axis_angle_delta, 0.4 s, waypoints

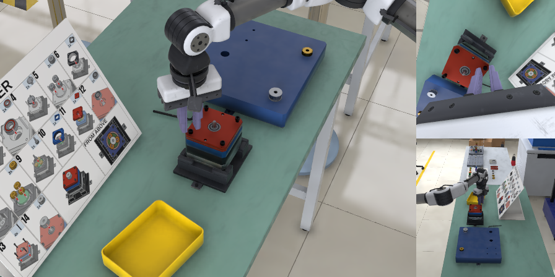R 738 289 126, 0 1 -100, 55 84 1, 17. Camera 203 979 1024, 39 -55 -73, -81 -59 1

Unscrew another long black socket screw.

position: 0.0 0.0 -0.9; rotation: 0.01 0.00 -1.00 44.2
